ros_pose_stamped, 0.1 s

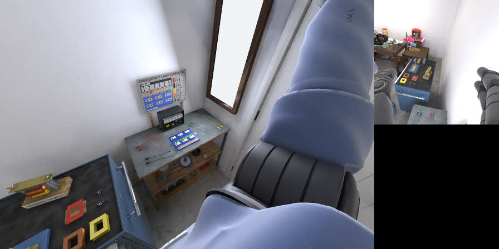R 728 -409 1749, 10 92 -39, 99 -4 14, 152, tips 0 -92 177, 15 90 178, -15 90 178. Base. Head -41 41. Camera 118 -65 1642, 56 -49 -67, -66 -75 0
pose: {position: {x: 0.7284, y: -0.4090, z: 1.7486}, orientation: {x: -0.575, y: -0.604, z: -0.438, w: 0.337}}
gripper: {position: 0.1523}
thumb: {thumb_x: 0.0000, thumb_y: -0.0917, thumb_z: 0.1767}
index: {index_x: 0.0152, index_y: 0.0900, index_z: 0.1782}
middle: {middle_x: -0.0152, middle_y: 0.0900, middle_z: 0.1782}
base: {forward: 0.0000, left: 0.0000, turn_left: 0.000}
head: {pan: -0.718, tilt: 0.721}

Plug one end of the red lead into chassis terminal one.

pose: {position: {x: 0.7370, y: -0.4044, z: 1.7284}, orientation: {x: -0.603, y: -0.579, z: -0.395, w: 0.379}}
gripper: {position: 0.1365}
thumb: {thumb_x: 0.0000, thumb_y: -0.0796, thumb_z: 0.1768}
index: {index_x: 0.0152, index_y: 0.0780, index_z: 0.1783}
middle: {middle_x: -0.0152, middle_y: 0.0780, middle_z: 0.1783}
base: {forward: -0.0001, left: 0.0001, turn_left: 0.000}
